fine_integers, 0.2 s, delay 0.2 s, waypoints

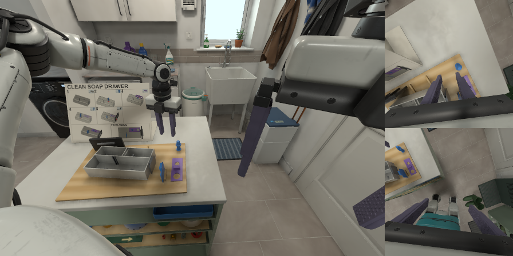R 303 -33 324, 0 0 -100, 0 -100 0, 128. L 516 369 116, 0 0 -100, 22 -98 0, 44. Base. Camera 147 42 497, 70 38 -60, 48 -88 0
30253,-3331,32413,-31401,-4,-4,12800,51625,36901,11579,31213,3434,0,4390,0,0,0

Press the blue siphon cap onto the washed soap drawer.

30251,-3333,32412,-31396,-8,-1,12800,52589,35122,9996,31173,3406,-12,4390,-9,-5,2
